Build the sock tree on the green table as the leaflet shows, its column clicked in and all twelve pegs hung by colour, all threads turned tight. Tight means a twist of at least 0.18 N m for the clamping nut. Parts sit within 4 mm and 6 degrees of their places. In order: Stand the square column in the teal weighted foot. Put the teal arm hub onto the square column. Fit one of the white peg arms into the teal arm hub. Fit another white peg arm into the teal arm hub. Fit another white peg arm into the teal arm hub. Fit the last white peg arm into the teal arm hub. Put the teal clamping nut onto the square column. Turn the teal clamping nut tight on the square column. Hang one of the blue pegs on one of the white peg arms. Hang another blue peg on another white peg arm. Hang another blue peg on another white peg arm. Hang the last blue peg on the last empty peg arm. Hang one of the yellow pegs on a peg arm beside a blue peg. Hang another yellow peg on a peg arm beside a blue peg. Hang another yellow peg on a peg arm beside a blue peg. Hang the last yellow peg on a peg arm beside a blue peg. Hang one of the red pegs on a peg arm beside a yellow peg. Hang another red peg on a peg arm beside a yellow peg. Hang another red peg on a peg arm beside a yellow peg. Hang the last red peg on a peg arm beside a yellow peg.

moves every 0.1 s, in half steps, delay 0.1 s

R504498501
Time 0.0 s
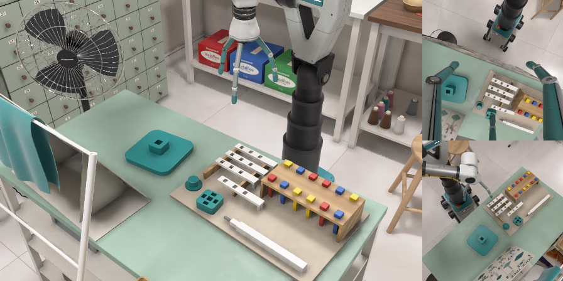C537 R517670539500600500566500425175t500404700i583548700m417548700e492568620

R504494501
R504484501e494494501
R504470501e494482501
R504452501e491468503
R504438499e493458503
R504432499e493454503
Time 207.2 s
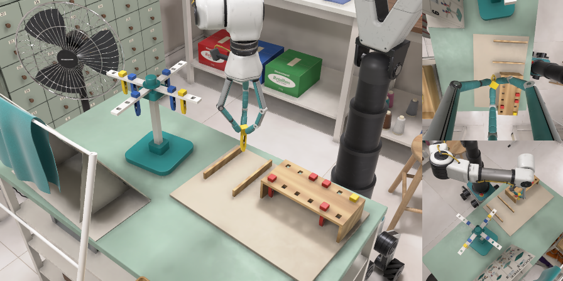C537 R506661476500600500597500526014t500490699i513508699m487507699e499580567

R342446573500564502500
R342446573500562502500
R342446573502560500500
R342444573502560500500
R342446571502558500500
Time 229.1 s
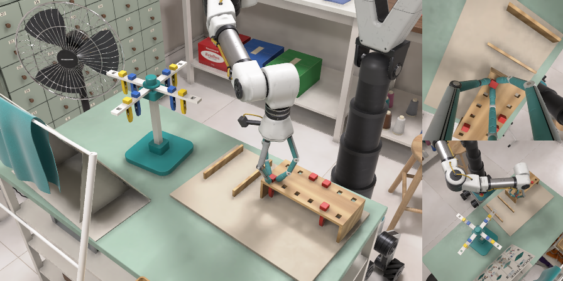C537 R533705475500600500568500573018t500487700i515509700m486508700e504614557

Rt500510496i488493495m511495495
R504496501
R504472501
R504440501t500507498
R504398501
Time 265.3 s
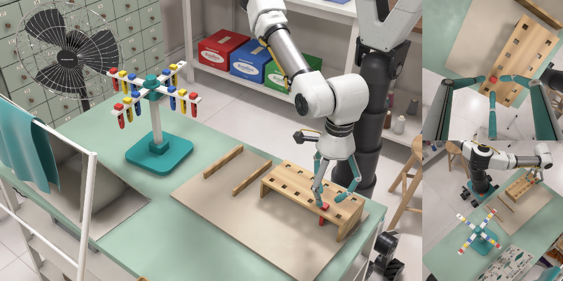C537 R562698448500600500568500573039t500474699i523513699m478513699e527599526

hold
R504522501t500505500i496498500m504498500
R504544501
R504550503t500505500m504498500
R504536501t500505500i497498500m504497500
R502518500t500505500i497498500m504497500
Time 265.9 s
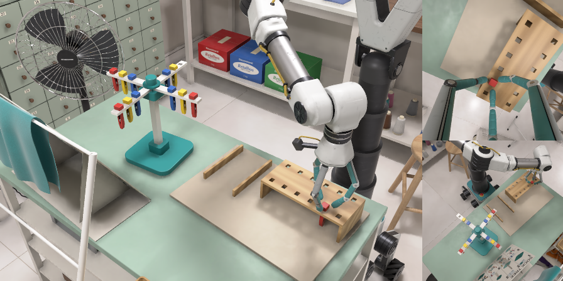C537 R562705448500600500568500573028t500480699i519511699m482510699e528602526

Rt500505500i497498500m504497500
Rt500505500i497498500m504498500
Rt500505500i497498500m504498500
Rt500505500i497498500m501500500
Rt500501500i500501500m501500500
Rt500505498i494497498m508496497
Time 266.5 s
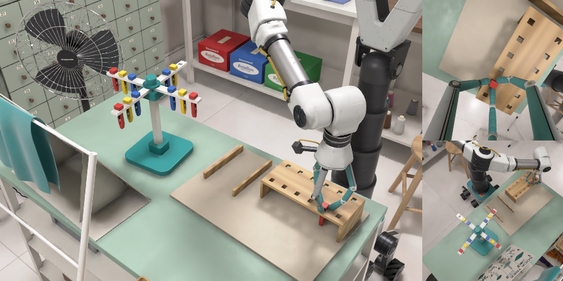C537 R562706448500600500568500573018t500487700i515508699m486508700e528603526

R504494501t500509496i488494496m514492495
R504470501t500512495i484491494m517490493
R504438501
R504398501
R502372502
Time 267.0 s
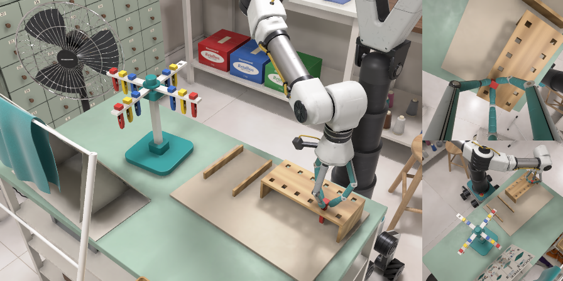C537 R562699448500600500568500573014t500489698i513508699m487507699e527599526

R494358513500504500500
R477360531500510500500
R451382565500520500500
R421410598500528500500
R402434621500538498500
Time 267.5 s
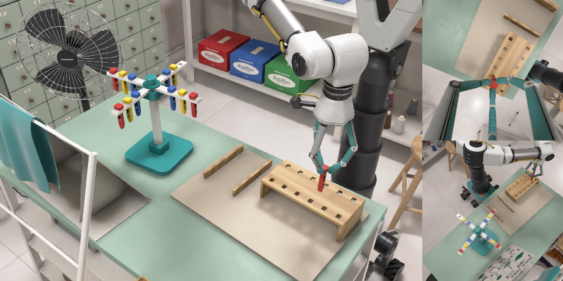C537 R556675455499600499574501567014t500490698i513508699m487507699e518584536

R392446634502544498500
R389450640502548498500e415458644
R389452640502550500500e426458650
R391450640502552500500e435464655
R392450638502554500500t500509497i485493494m517492493e447468657
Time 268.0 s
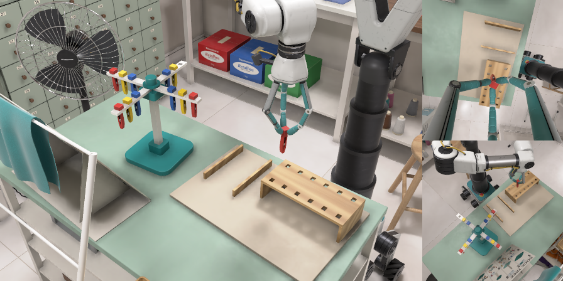C537 R534665482500600498591501542014t500490698i513508699m487507699e502575564

R392452638504556499500
R392452636502556498500
R392452636502556498500
R392452638502556500500
R392452638502556500500
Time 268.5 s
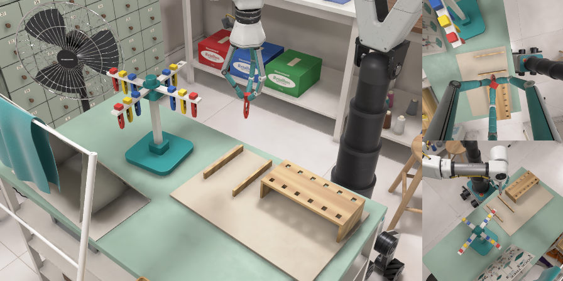C537 R512656508500600499600500506014t500489698i513508699m488507699e495572595

R392450638502556500500e505502651
R390450638502556500500e514504648
R390450638502554500500e519512639
R392452638502550500500e525516630
R392452636502548500500
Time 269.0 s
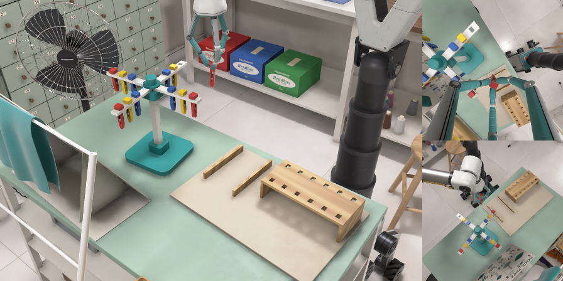C537 R490647535500600499595500470014t500489698i513508699m488507699e497573624

R395456632502544500500
R402462623502538500500i484493494
R425484595502528500500
R451506563502518500500
R476516533
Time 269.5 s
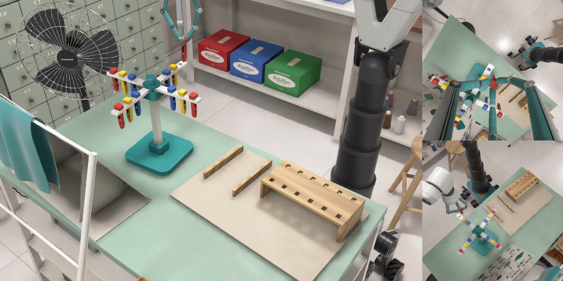C537 R472642557501600499585499448014t500489698i513508699m488507699e502578640

R491514515
R499506504502502502500
hold
R504500501
hold
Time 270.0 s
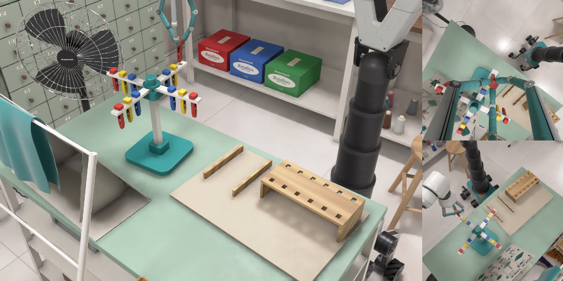C537 R470644559500600500584500446014t500489698i513508699m488507699e502579641

hold
Rt500508498i483494494
hold
hold
R504496499
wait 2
R505498497
R507502497
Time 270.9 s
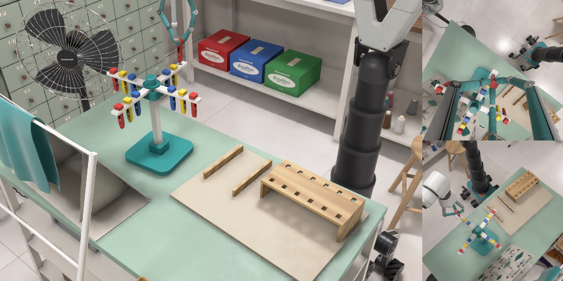C537 R470644559500600500584500446014t500489699i513508699m487507699e502579641

R506512499
R504518501
R504518501
Rm518493493
hold
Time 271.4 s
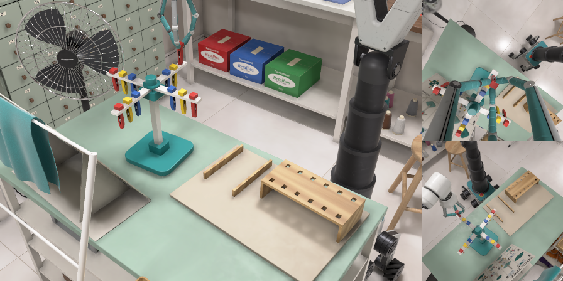C537 R471647558500600500584500446014t500489699i513508699m487507699e502580641

hold
hold
R502522500
R500548500e499512504
R500572502e499518506
R500580502e499520506
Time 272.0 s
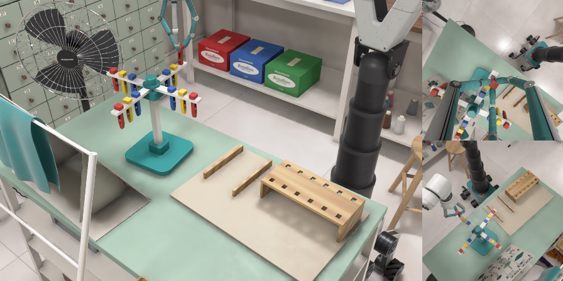C537 R470651558500600500584500446014t500489699i513508699m488507699e501581641

R502562502
hold
hold
hold
Ri483493493m517494493
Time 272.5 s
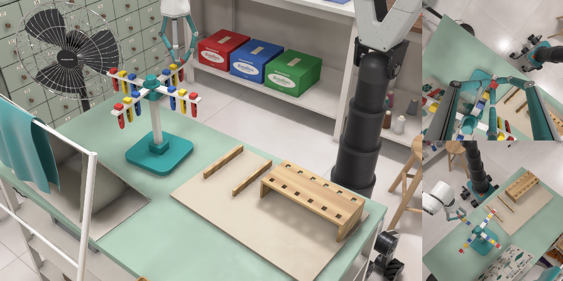C537 R470661559500600500584500446014t500489699i513508699m488507699e501583642

hold
Rt500506498i487495495m513495495
Rt500502500i496498499m505498499
R502494498t500499500i501500500m500500501
Rt500499500i501501500m499500500
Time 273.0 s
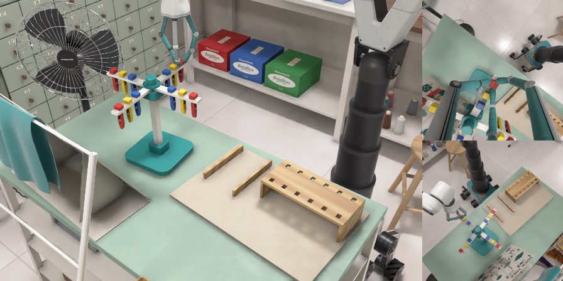C537 R470661559500600500584500446016t500489699i514508699m487508699e501583642

Rt500498500i501501500m499501500
R504492501t500498500i501501500m498501499
R504486501t500493500i505503500m495503500
R504466501t500487500i510505500m491505500
R500442502t500483500i514508500m487507500
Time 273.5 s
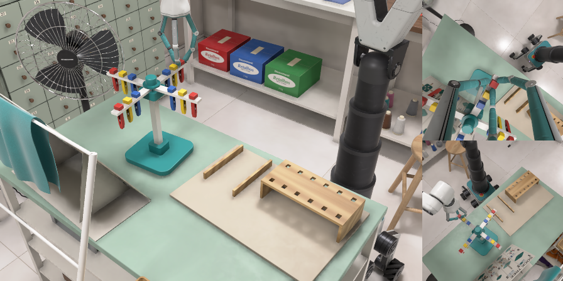C537 R470660559500600500584500446026t500483699i518511699m483510699e501582642

R486410514t500483500i513507500m487508500
R469388529i508504500m492505500
R445382548i502501500
R431390559e510478512
R433414558
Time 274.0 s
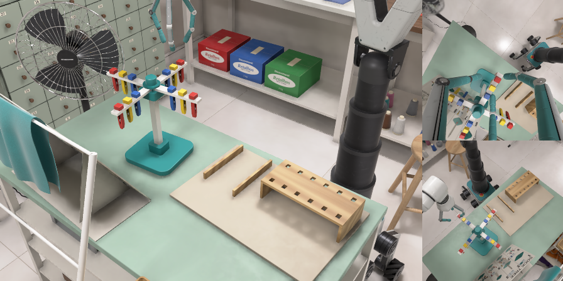C537 R464643563500600500584500446060t500464699i532518699m469518699e503579643

R446436546
R467460529
R483476517
R495486507
hold
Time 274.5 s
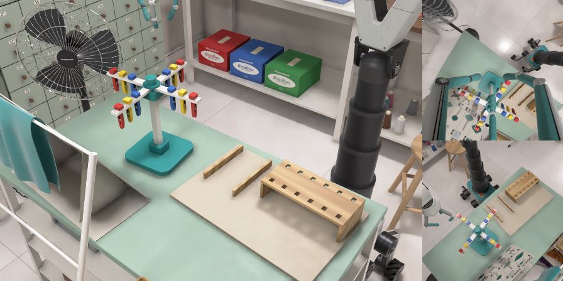C537 R455633571500600500584500446060t500463699i531518699m469518699e503577644

hold
hold
hold
hold
hold
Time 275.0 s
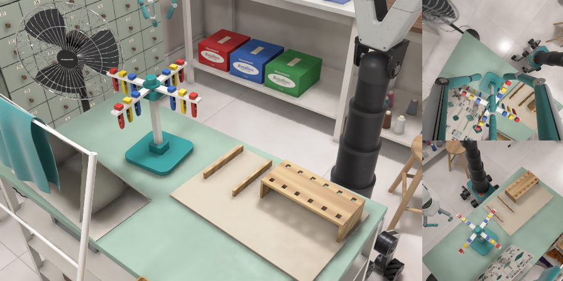C537 R455632571500600500584500446060t500463699i531518699m469518699e503577644

hold
hold
hold
hold
hold
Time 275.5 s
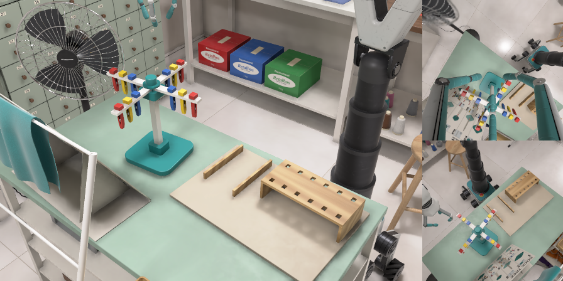C537 R455632571500600500584500446060t500463699i531518699m469518699e503577644

done
